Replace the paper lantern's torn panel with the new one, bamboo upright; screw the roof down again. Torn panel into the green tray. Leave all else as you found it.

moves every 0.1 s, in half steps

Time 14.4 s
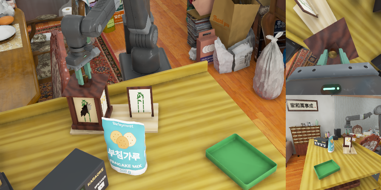C536 R436703555500600500440500420036e476625630

R498504496500618500500
R498502496500618500500
R498502496500610500484
R498502496500570500500
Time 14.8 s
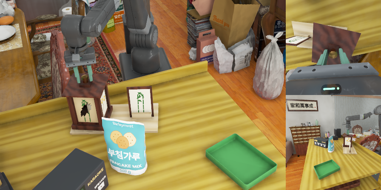C536 R436703555500600500400500494036e476625631

hold
R498504498
R498504498500500500500
R498506498502500500494
R498508496
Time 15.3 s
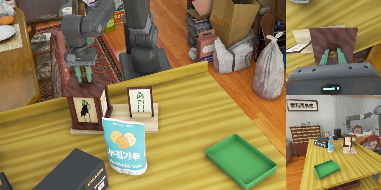C536 R436703555500600500400500506025e476625631

hold
hold
R498508496500450500500
R496508496500400500500
R496508496500382500500
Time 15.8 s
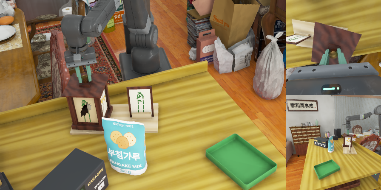C536 R436703555500600500405500470025e476625630

R496508496500380500500
R496508496500380500500
R495508494500380500500
R493508495500380500500
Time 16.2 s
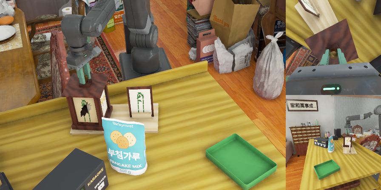C536 R436702555500600500463500407025e476625630

R493508495500380500500
R495508494500380500500
R495510494500380500500
R495510494500378500500
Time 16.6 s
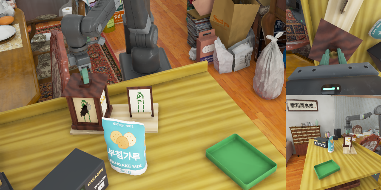C536 R436702555500600501548501413025e476625630

R495510494500378500500
R495510492500380500500
R495510492500380500500
R495510492498380500500
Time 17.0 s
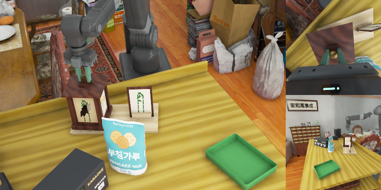C536 R436702555500600501599500483025e475625630

R497510494498380500500
R497510494498380500500
R497510492500378500500
R499508492500378500500
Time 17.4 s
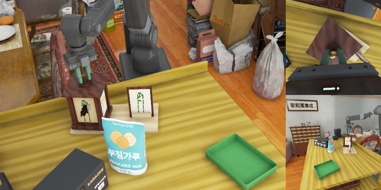C536 R435702555500600500575500566025e475625630

R499508494500380500500
R499510494500380500500
R501508494500380500500
R501508494502380500500
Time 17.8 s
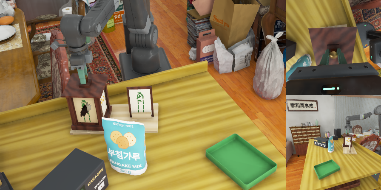C536 R435702555500600500496500600025e475625630

R502508496502378500500
R500508496502378498500
R500508496502388498511
R500508498500430500500
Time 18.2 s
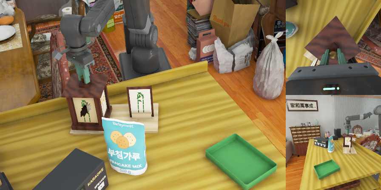C536 R435702554500600500421500561025e475625630

R502508498500472500500
hold
hold
hold
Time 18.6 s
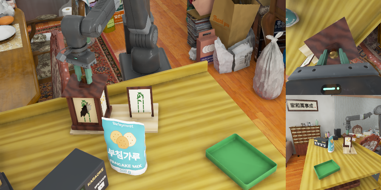C536 R436703555500600500414500551036e476625630

R498502496500508500500
R498502496500550500500
R498504496502594500500
R498504498502614500500
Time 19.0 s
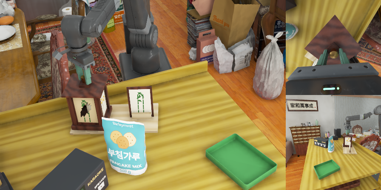C536 R436703555500600500438500578036e476625630

R498502496500618500500
R498502496500618502500
R498502496500618500500
R498504496500620500500
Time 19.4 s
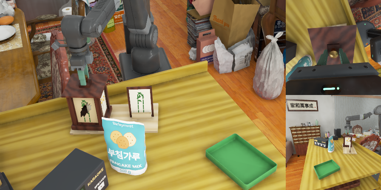C536 R436703554500600500522500598036e476625630

R498504498500620500500
R498504498500618500500
R498502496500618500500
R498502496502618500500
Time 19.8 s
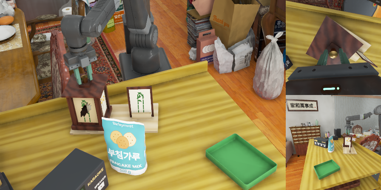C536 R435703555500600500584500554036e476625630

R500502496502618500500
R498502496500620500500
R498502498500620500500
R498504498500618500500
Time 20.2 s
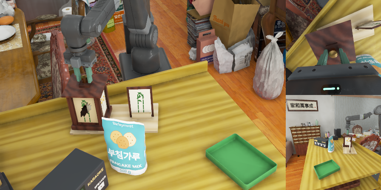C536 R435703555500600500591500458036e475625630

R498504496500618500500
R498502496500618500500
R498502496500618500500
R498502496500618500500
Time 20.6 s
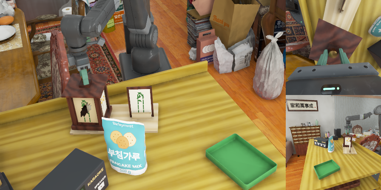C536 R435702555500600500535500406036e476625630

R500504496500620500500
R500504498500620500500
R498502498500618500500
R498502496500618500500
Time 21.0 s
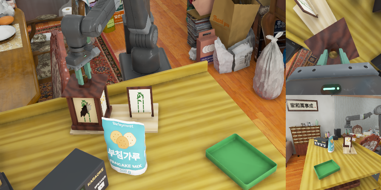C536 R436702555500600500440500420036e476625631

R498502496500618500500
R498502496500618500500
R498502498500610500484
R498504496502570500500
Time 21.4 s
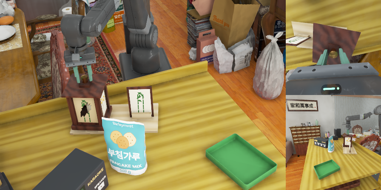C536 R435702555500600500400500494036e476625631

R498504496
R498504496500504500500
hold
hold
